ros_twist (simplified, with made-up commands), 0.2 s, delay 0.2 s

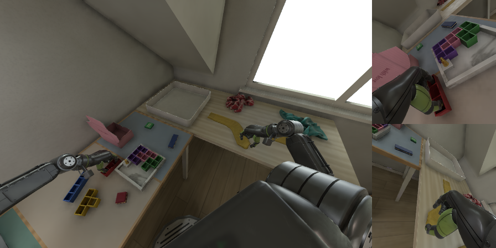R 282 -523 866, 0 -1 -100, 99 12 0, 29, tips 14 16 124, 15 77 125, 7 43 74, -10 40 66, -22 39 60. L 553 168 782, -1 -1 -100, -56 83 0, 29, tips 15 -16 124, 15 -78 126, 6 -43 74, -10 -40 66, -21 -39 60. Base. Camera 92 -40 1421, 61 -33 -72, -48 -88 0

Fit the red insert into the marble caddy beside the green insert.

right_twist: {linear: {x: 0.000, y: 0.000, z: 0.000}, angular: {x: 0.00, y: 0.00, z: 0.00}}
right_gripper: {position: 0.029}
right_thumb: {thumb_x: 0.000, thumb_y: 0.000, thumb_z: 0.000}
right_index: {index_x: 0.000, index_y: 0.000, index_z: 0.000}
right_middle: {middle_x: 0.000, middle_y: 0.000, middle_z: 0.000}
right_ring: {ring_x: 0.000, ring_y: 0.000, ring_z: 0.000}
right_little: {little_x: 0.000, little_y: 0.000, little_z: 0.000}
left_twist: {linear: {x: 0.000, y: 0.000, z: 0.000}, angular: {x: 0.00, y: 0.00, z: 0.00}}
left_gripper: {position: 0.019}
left_thumb: {thumb_x: 0.000, thumb_y: -0.005, thumb_z: 0.000}
left_index: {index_x: 0.000, index_y: 0.017, index_z: 0.000}
left_middle: {middle_x: 0.000, middle_y: 0.000, middle_z: 0.000}
left_ring: {ring_x: 0.000, ring_y: 0.000, ring_z: 0.000}
left_little: {little_x: 0.000, little_y: 0.000, little_z: 0.000}
cmd_vel: {linear: {x: 0.000, y: 0.000}, angular: {z: 0.00}}
